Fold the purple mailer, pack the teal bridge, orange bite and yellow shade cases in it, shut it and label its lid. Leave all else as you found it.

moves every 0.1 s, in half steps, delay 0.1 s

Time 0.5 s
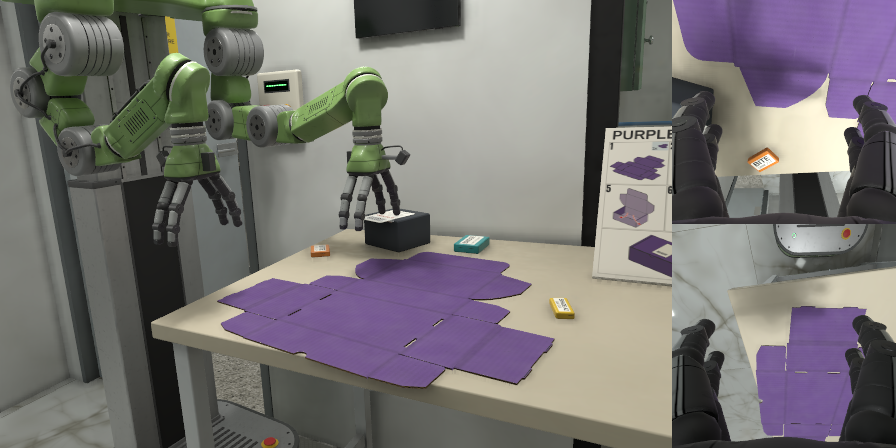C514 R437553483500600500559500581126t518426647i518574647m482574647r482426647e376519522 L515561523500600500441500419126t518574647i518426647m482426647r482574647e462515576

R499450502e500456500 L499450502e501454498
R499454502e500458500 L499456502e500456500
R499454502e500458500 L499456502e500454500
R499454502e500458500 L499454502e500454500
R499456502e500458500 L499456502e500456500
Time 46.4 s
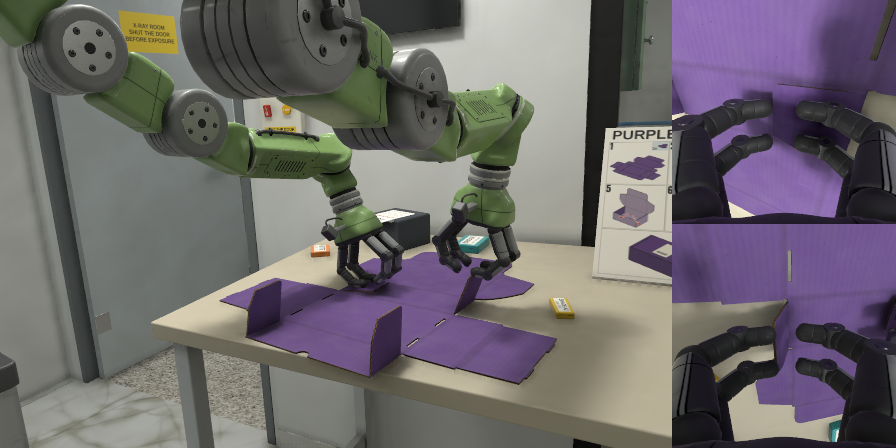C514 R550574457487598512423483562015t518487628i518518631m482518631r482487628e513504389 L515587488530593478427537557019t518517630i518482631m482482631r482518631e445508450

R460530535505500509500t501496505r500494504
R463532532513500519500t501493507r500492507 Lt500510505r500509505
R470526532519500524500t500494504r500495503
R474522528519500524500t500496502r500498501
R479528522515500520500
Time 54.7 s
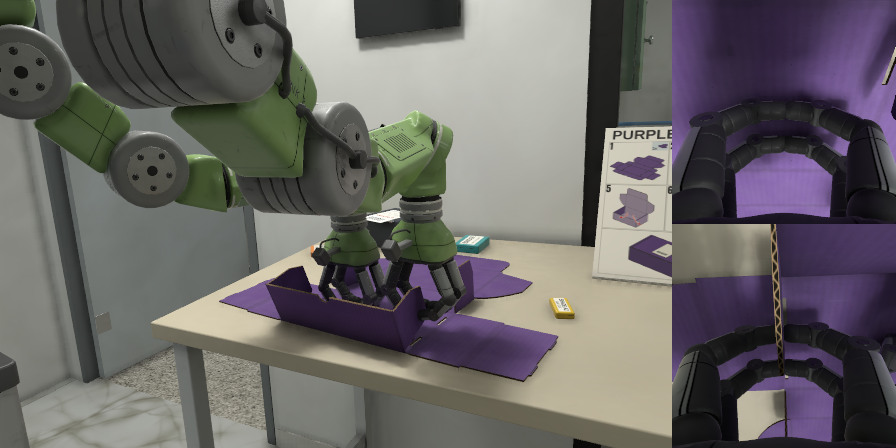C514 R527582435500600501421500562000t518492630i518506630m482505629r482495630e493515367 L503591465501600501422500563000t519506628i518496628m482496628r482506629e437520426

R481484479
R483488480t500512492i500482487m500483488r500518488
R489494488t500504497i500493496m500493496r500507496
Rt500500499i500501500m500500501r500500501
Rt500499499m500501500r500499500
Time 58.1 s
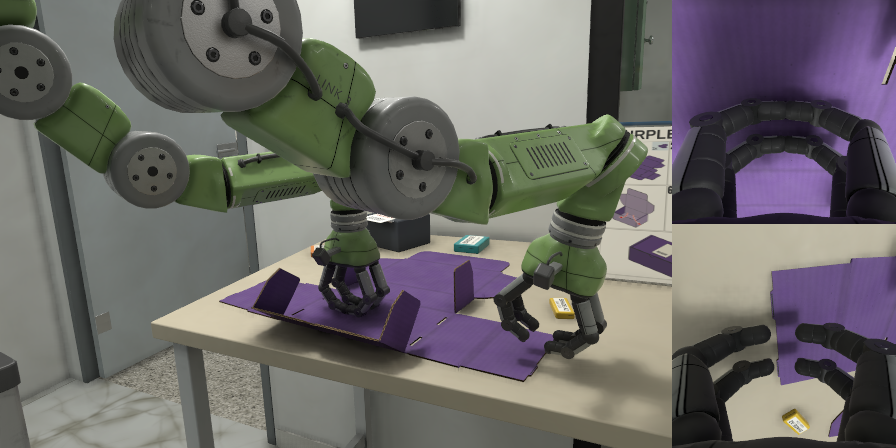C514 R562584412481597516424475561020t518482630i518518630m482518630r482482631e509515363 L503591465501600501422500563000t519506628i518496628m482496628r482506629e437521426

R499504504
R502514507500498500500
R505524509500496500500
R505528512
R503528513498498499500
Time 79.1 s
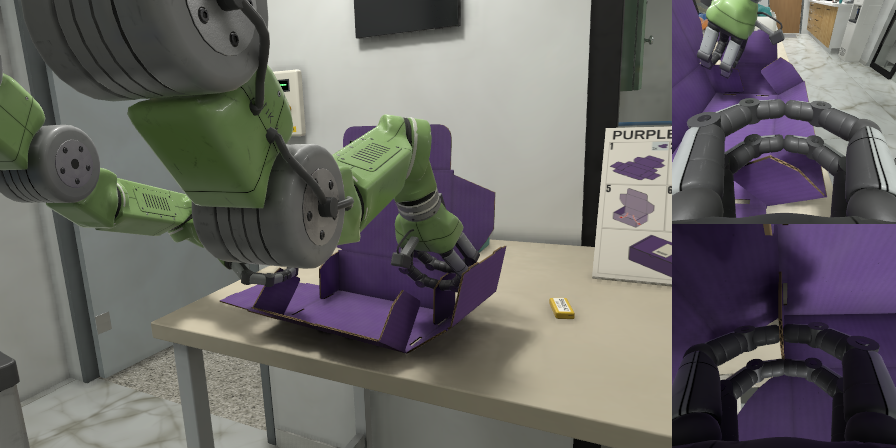C514 R538574448529587539420500560000t518492630i518506630m482505630r482495630e486522355 L479564449578524442440500420000t518507630i518494631m482494630r482507630e408517419

Li500503498
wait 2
L508508515
L515514528
L521508534t500499499m500503499
L523500532
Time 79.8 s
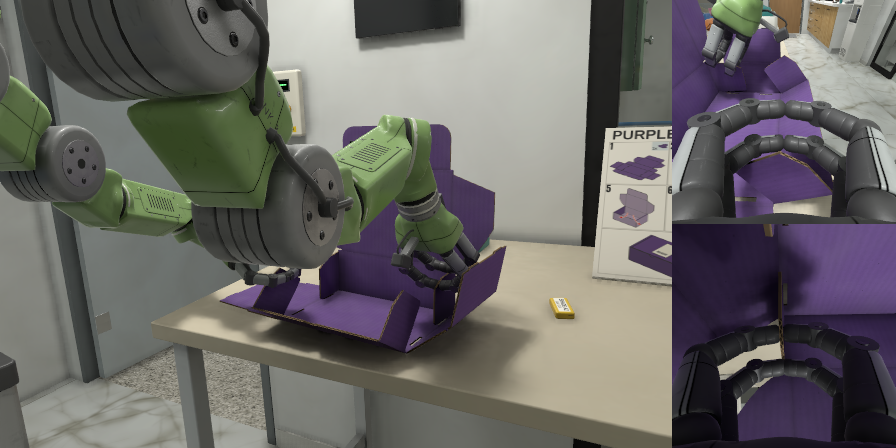C514 R538574448529587539420500560000t518492630i518506630m482505630r482495630e486522355 L481566452578524442440500420000t518507630i518494630m482494630r482507630e410517423

L522494529
L522492526
Ri499476481r500523482 L522496524r500497499
Ri499476481 L521498525m500502499
Ri499476481 L519500527
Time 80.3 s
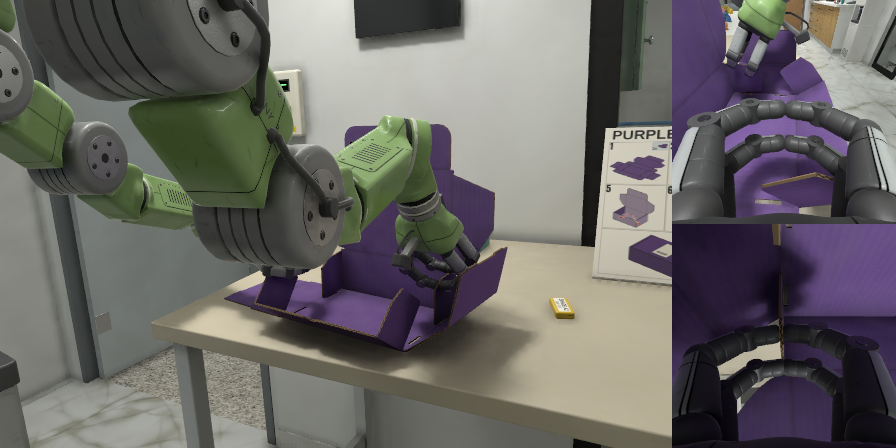C514 R539574449529587539420500560000t518492630i518506630m482505630r482495630e486522355 L487565460578524442440500420000t518507630i518494630m482494630r482507630e413516431

Ri499476481 L519504527r500497499
Ri499476481 L519510524
Ri499476481 L520514522i500502499
Ri499476481 L520516517501502498500
Ri499476481 L518518510
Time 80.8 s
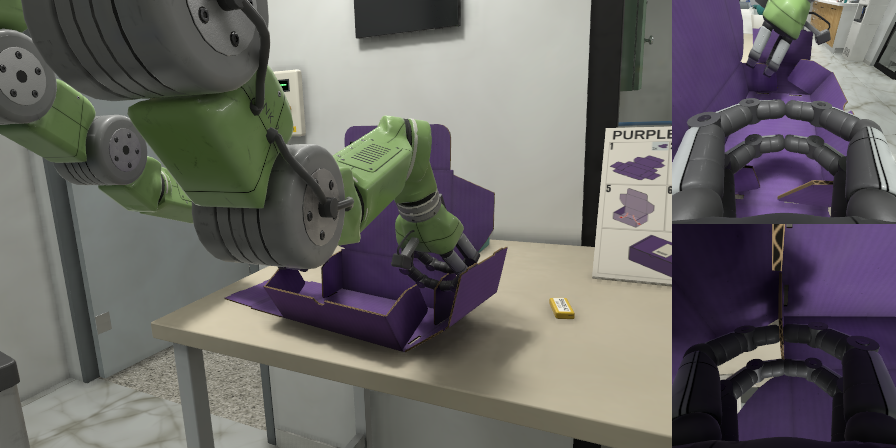C514 R539574448529587540420500560000t518492630i518506630m482505630r482495630e486522355 L492565467578525442440499420000t518507630i518494630m482494630r482507630e418515440

Ri499476481 L516522503
Rt501511493i499481486m500482488r500518488 L510522498
Rt500504498i500493496m500493497r500507497 L504514495
Rt500499500i500500501m500500501r500500501 L501510496
Rt500498500i500501500m500501500r500499500
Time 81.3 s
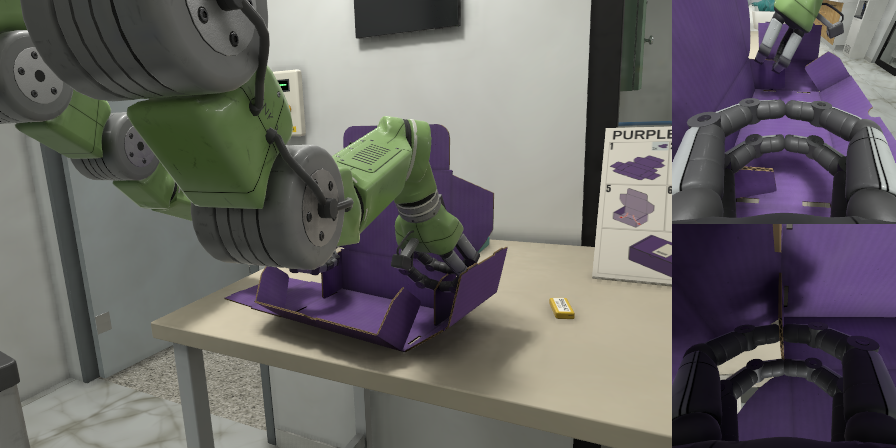C514 R538574448529587540420500560000t519492630i518505631m482505630r482495630e486522355 L496568469577526442440501420000t518507630i518494630m482495630r482507630e421514445

Rt500498500i500502500m500501500r500498500
Rt500498499i500503499m500501499r500497500
Rt500495500i500508499m500506499r500491501 Lr500498499
Rt500488500i500513500m500512500r500483502 Lm500501499
Rt500485501i500513500m500513500r500478502
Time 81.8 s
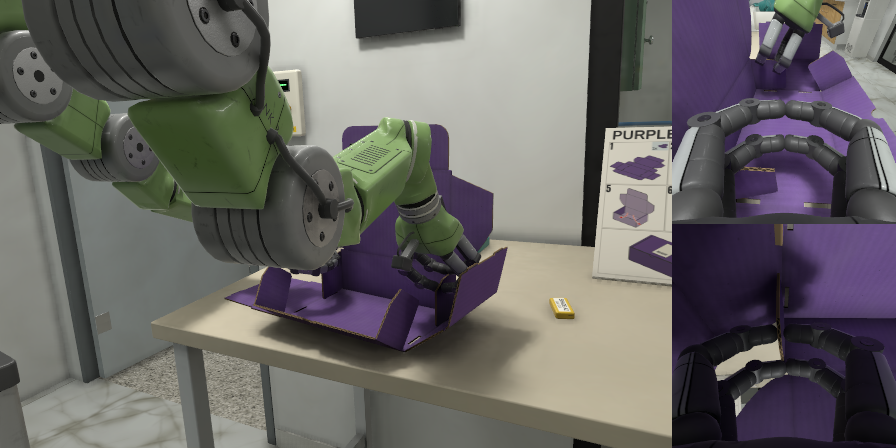C514 R539575448529587539420500560005t518487630i518509630m482509630r482494628e486522355 L496568469578526442440502420000t518507630i518494630m482495630r482507630e420514444

R500506500t500492501m500510501r500481503
Rt500499500r500494501
Rr500502500
Rr500505500
Rt500501500 Lt500499499
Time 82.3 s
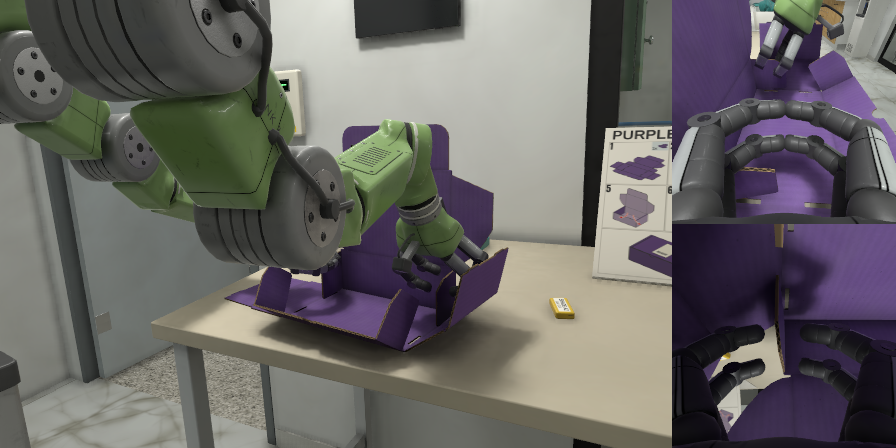C514 R539575448529587539420500560029t518477631i518522630m482522631r482474631e486523355 L496568469578526442440502420000t518507630i518494630m482495630r482507630e420514444

hold
hold
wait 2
R498496499 Lm500500499r500498499
R490472487
R483446473499500502500
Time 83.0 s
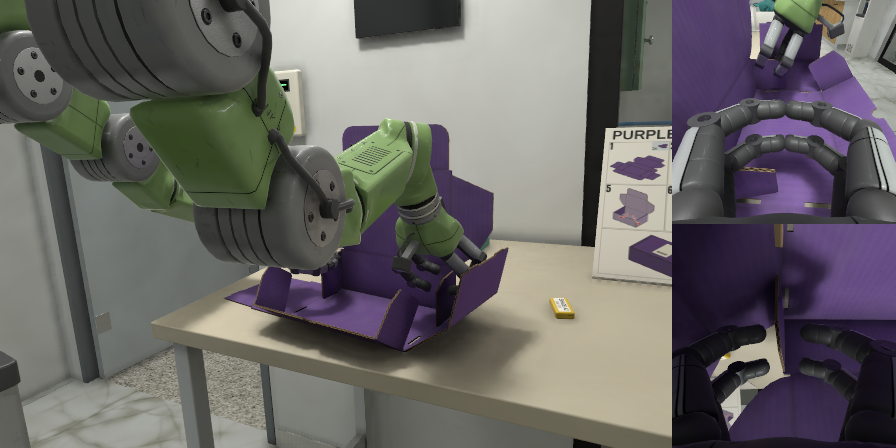C514 R538574448529587539420500560028t518478631i518522630m482522631r482478631e486523355 L496568469578526442440502420000t518507630i518494630m482495630r482507630e420514444

R488424461495498512500
R500412450492496525500
R525420440489496532500
R547438432487496534500 Lm500501499
R566458428489494532500
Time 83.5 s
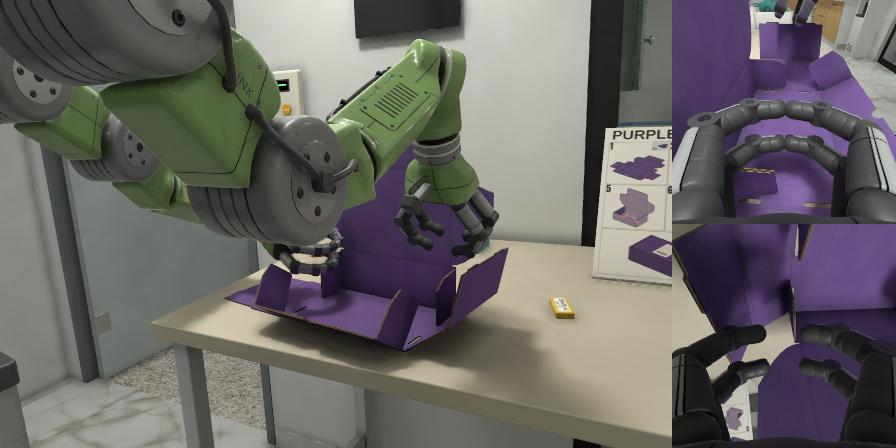C514 R539555435512593534420489558028t518478631i518522630m482522631r482478631e486517353 L496568469578525442440502420000t518507630i518494630m482494630r482507630e420514444

R580476426487494531500
R586486426486496532500
R585494427487496531500
R575518435488496529500
R562548448491496526500
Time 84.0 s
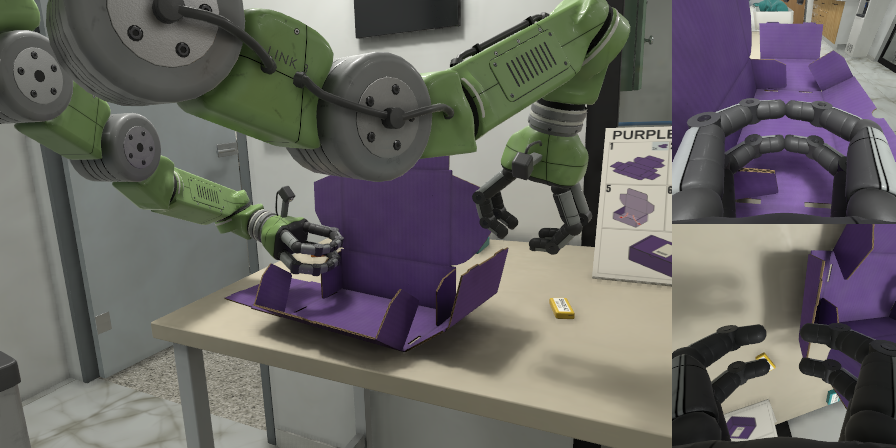C514 R559551415483595525423471557028t518478631i518522630m482522631r482478631e503506360 L496568469578526442440502420000t518507630i518494630m482494630r482507630e420514444

R536578470494498516500
R508598491
R493606502
R489600507
R493564505
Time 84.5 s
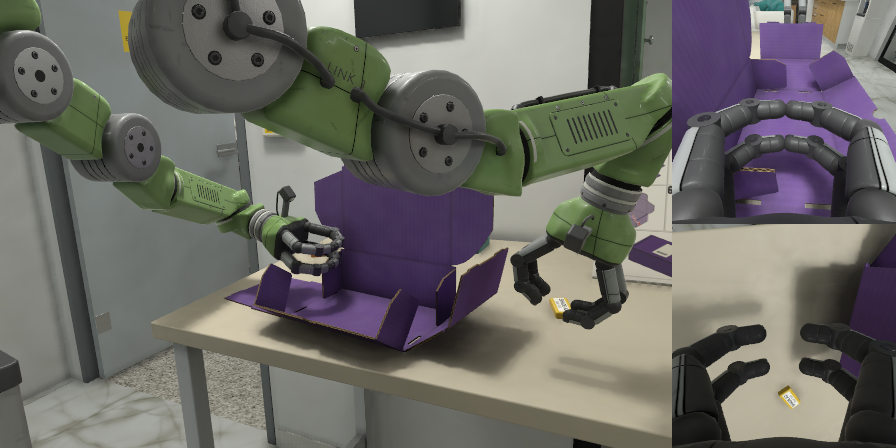C514 R565574410471593521426464556028t518478631i518522630m482522631r482478631e514510362 L496568469578526442440502420000t518507630i518494630m482494630r482507630e420514444

R497522503
R499502502
hold
hold
R499500502498500499500 Lt500498499
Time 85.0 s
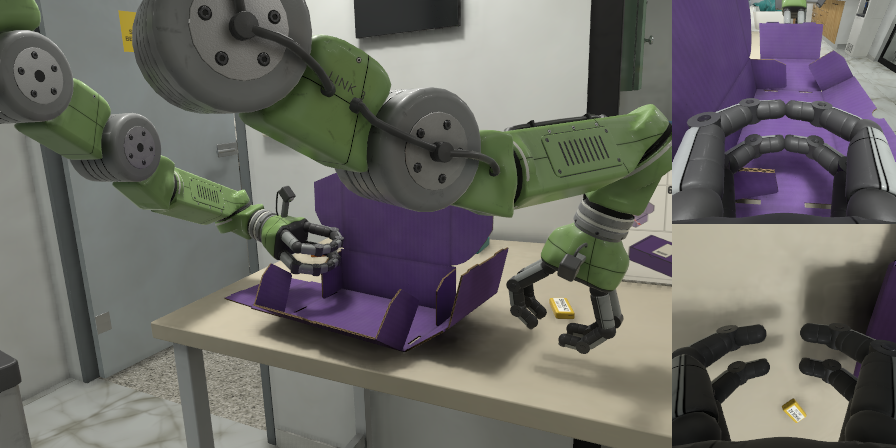C514 R564579410472594521425465557028t518478631i518522630m482522631r482478631e513513362 L496568469578526442440502420000t518507630i518494630m482494630r482507630e420514444

R500476500t500502500i500499500m500499500r500501500 L497506497492500504500
R502434501500500497500t500504498i500494497m500493497r500507497 L497504497486500507500
R500404503499502492500t500501500i500498500m500498500r500502500 L497502497485502508500m500501499
R495396509499502486500t500502499i500496499m500496499r500504499e481478497 L497502500482502509500
R478408520499502486500t500507497i500489496m500489495r500511495 L497502500481500510500
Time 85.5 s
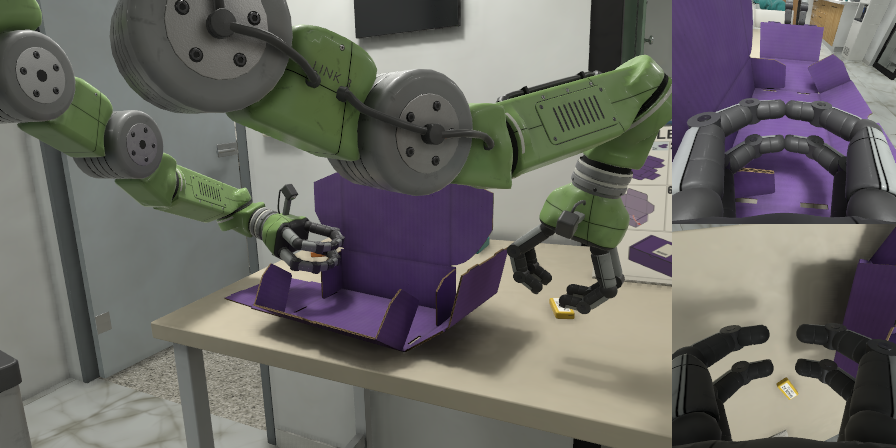C514 R565565410478595521424470558022t518480630i518519629m482518630r482482629e511510361 L496567470576526441440495420000t518507630i518494630m482494630r482507630e421514445

R452430538497504485500t500499500i500500501m500499500r500501500 L497502500483500511500
R431454551499504483500t500504499i500493498m500493498r500507498 L498504499483502511500
R417476558499502483500t500498502i500505503m500506503r500494503 L498504499481502510500
R410494558500502484500 L497504497481500510500
R408504551500504484500r500495503 L497504500484500510500e506496515
